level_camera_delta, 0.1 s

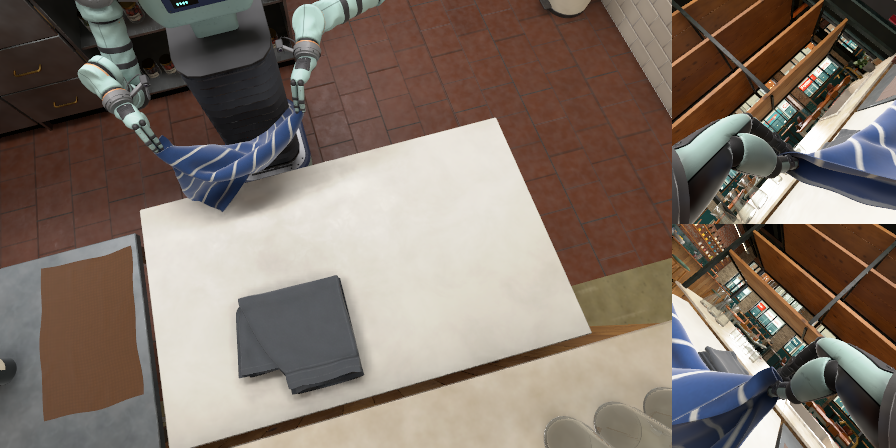R -461 813 440, 37 76 -53, 45 -65 -62, 0, tips 13 32 106, 18 42 105, 4 40 105. L -118 810 536, -5 76 -65, 6 65 76, 0, tips 14 -36 104, 18 -43 106, 4 -38 105. Base. Camera 1943, -4 96 28, 100 4 0

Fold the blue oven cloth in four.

R505506485500498500500t504537479i497476486m500489493 L498485491496496501500t504467480i496525486m500510493 B500500500
